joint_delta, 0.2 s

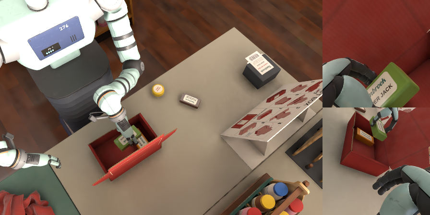R joints 15 67 -10 123 102 -78 5, 399 -268 140, 0 0 -100, 57 82 0, 54, tips 13 6 104, 18 73 105, 3 73 105. L joints 38 3 -32 107 40 -133 95, 476 22 121, 0 1 -100, -99 -11 0, 45, tips 12 -9 105, 18 -67 105, 4 -67 105. Torso joints 255. Base. Camera 838 -93 1123, -35 27 -90, 59 81 1

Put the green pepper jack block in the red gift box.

R500500500500500500500501t500501501i500501500m500500500 L589532419424554575539485t501481497i499511499m500506499 B500500500
